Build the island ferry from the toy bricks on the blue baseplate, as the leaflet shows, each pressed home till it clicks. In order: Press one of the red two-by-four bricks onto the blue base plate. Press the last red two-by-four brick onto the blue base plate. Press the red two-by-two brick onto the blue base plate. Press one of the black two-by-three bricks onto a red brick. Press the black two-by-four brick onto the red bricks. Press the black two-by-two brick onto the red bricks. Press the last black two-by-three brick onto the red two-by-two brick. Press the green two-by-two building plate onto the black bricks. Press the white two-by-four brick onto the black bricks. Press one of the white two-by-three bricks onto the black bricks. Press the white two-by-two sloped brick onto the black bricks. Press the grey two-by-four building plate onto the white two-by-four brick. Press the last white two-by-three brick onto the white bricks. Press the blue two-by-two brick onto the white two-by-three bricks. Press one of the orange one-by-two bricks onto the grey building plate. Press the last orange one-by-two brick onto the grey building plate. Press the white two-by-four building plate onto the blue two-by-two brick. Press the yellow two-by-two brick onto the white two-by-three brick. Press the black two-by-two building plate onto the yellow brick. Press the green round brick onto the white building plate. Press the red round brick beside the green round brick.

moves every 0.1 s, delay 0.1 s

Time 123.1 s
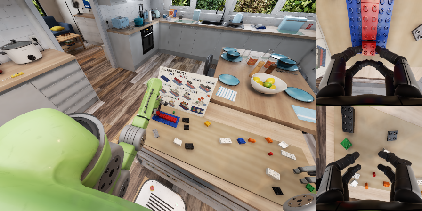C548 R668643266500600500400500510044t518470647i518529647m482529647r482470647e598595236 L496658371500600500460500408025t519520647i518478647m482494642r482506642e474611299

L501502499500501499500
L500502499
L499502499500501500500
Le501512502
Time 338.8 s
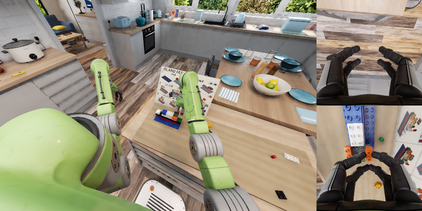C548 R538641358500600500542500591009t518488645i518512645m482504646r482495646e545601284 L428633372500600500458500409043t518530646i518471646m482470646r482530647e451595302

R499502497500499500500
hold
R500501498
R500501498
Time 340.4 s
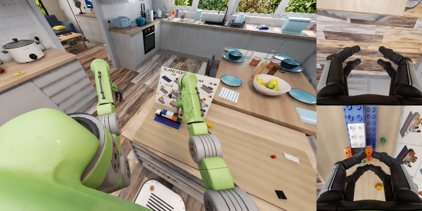C548 R538643358499600501542500591009t518487645i518512645m482504646r482495646e545603284 L428633372500600500458500409043t518530646i518471646m482470646r482530647e451595303

R500507498i500466479
R500505498
hold
hold
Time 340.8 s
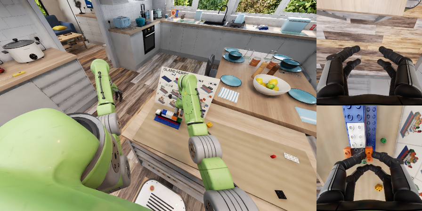C548 R538644358499600501541499591009t518488645i518512645m482504646r482495646e545604284 L428633373500600500458500409043t518530646i518471646m482470646r482530647e451595303

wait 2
R500503498t500513494i500481491m500479488r500521489
R500501498t500499500i500499500m500499500r500501500
R500500498i500501500m500501500r500499500
Rt500499500i500501500m500501500r500499500
Rt500499500i500501500m500501499r500499499
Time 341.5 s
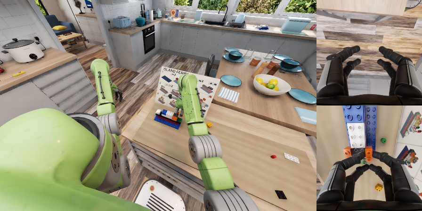C548 R538644358499600500542500591014t518485646i518515645m482506647r482492647e545603283 L428633372500600500458500409043t518530646i518471646m482470646r482530647e451595302

Rt500498500i500502500m500502499r500498499
Rt500491500i500508500m500511499r500489499
Rt500492501i500510501m500514500r500487500
Rt500495501i500506501
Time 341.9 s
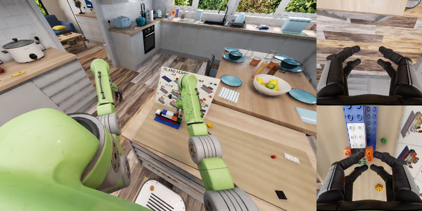C548 R538644358500600500542500591024t518479646i518519645m482512646r482486646e545604283 L428633372500600500458500409043t518530646i518471646m482470646r482530647e451595302

Rt500500501i500501501
Rt500502500i500498500m500503500
Ri500498500
hold
R501496498
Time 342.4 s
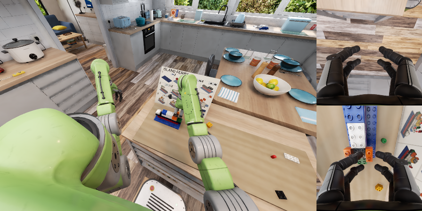C548 R538644358500600500542500591028t518478646i518522646m482521646r482479646e545604283 L428633372500600500458500409043t518530646i518471646m482470646r482530647e451595302

R501493498
R501489498
R500486498
R500484498
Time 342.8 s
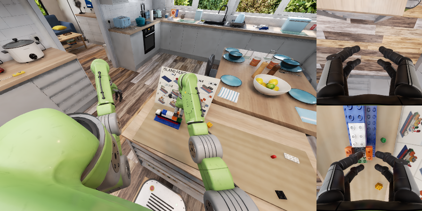C548 R538641357500600500542500591027t518479646i518521646m482522646r482479646e545601283 L428633372500600500458500409043t518530646i518471646m482470646r482530647e451595302

R500485498
R501485499
R501488499
R501492498
